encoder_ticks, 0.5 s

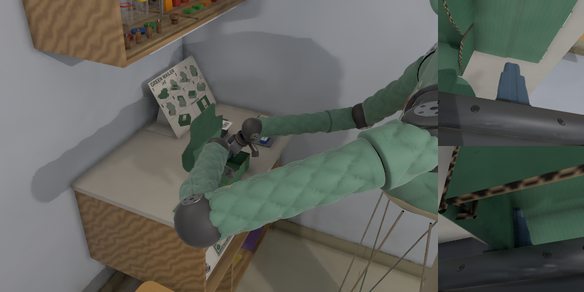R joints 29 35 -48 99 22 -70 45, 809 -198 29, 52 2 -85, -3 100 0, 9. L joints 68 40 -96 106 44 -68 79, 771 119 103, 40 -2 -92, -3 100 -3, 0. Torso joints 850. Base. Camera 151 1107 1048, 40 -74 -55, -88 -48 1
2376,2447,1498,3175,2296,1253,2565,9,2826,2502,956,3251,2549,1277,2948,0,850,0,0,2048

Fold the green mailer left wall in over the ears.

2365,2453,1515,3173,2327,1290,2563,5,2779,2568,993,3113,2944,1376,2618,0,852,0,0,2048
